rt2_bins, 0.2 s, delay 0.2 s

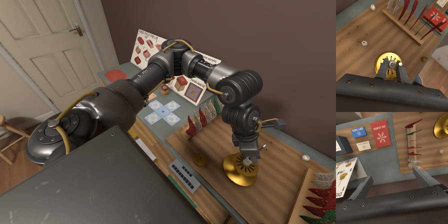R 564 -386 347, 0 0 -100, 0 100 0, 110. L 470 -7 152, 25 -48 -84, -89 -46 0, 22. Base. Camera 106 58 592, 48 50 -72, 72 -69 0

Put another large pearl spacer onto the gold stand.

0 128 128 128 128 128 128 0 128 128 128 128 128 128 255 128 128 128
